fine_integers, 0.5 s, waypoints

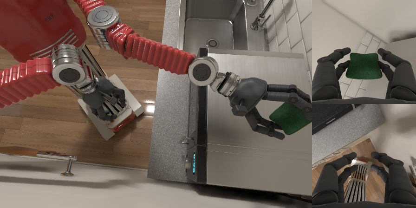R 541 44 294, 24 8 -97, 31 -95 0, 33, tips 18 -25 146, 18 24 147, -18 25 147, -18 -24 147. L 908 353 456, 96 29 -4, 11 -48 -87, 64, tips 18 40 147, 18 -40 147, -18 -40 147, -18 40 147. Camera 792 59 867, -28 17 -94, 63 77 -4
54051,4408,29355,-30404,-4805,-3954,3307,1842,-2466,14648,1842,2441,14665,-1842,2495,14664,-1842,-2440,14665,90755,35286,45579,-16645,6715,-13482,6398,1842,4010,14660,1842,-3987,14673,-1842,-3975,14677,-1842,4000,14660

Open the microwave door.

64104,10405,23355,-28294,-4426,-10000,3340,1842,-2455,14685,1842,2482,14713,-1842,2535,14712,-1842,-2480,14713,86829,32031,41579,-23884,4703,-15447,6415,1842,3963,14663,1842,-4102,14675,-1842,-3087,14556,-1842,3182,14608
